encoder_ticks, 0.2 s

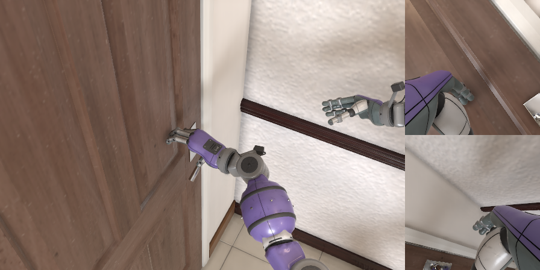R joints 126 69 -52 136 -115 100 -16, 485 -240 1206, 82 46 -33, 31 -85 -42, 96, tips 15 -12 123, 21 106 124, 4 106 125, -13 107 122. L joints 126 9 -84 57 24 -46 68, 798 -18 1125, 67 -7 -73, -73 8 -68, 91, tips 15 12 123, 20 -94 127, 4 -94 126, -13 -94 124. Torso joints 362. Camera 391 668 2104, 30 -58 -76, -89 -46 0
3486,2828,1456,3591,737,3190,1866,96,15,-12,123,21,106,124,4,106,125,-13,107,122,3483,2151,1087,2700,2319,1525,2821,91,15,12,123,20,-94,127,4,-94,126,-13,-94,124,362

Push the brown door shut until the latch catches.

3483,2825,1453,3584,732,3186,1862,96,15,-12,123,21,106,124,4,106,125,-13,107,122,3482,2122,1085,2619,2360,1567,2778,96,15,12,123,22,-109,123,4,-112,124,-12,-109,120,361
